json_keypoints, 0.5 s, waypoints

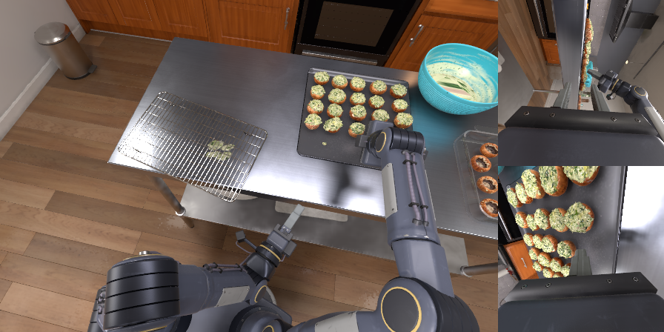R 614 -338 53, 57 0 -82, -82 0 -57, 0. L 383 -183 3, 91 -42 0, 0 0 100, 38. Camera 150 -94 676, 45 9 -89, 21 -98 0
{"right": {"points": [544.8, -338.9, 151.5, 621.8, -338.4, 58.9, 605.4, -338.4, 47.4]}, "left": {"points": [273.9, -132.6, 3.6, 382.8, -183.1, 32.2, 382.7, -183.0, -25.4]}}

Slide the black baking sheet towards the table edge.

{"right": {"points": [544.7, -339.0, 111.4, 621.9, -338.5, 19.0, 605.4, -338.5, 7.4]}, "left": {"points": [278.2, -130.8, 2.5, 386.8, -182.4, 28.7, 386.4, -182.1, -25.9]}}
